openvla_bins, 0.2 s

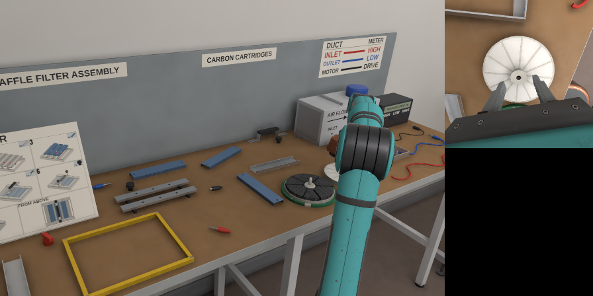R 479 53 1492, -4 90 43, 77 31 -57, 56. Base. Camera 743, 4 -90 -44

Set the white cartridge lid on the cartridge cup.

127 141 135 128 128 128 130 128 128 128
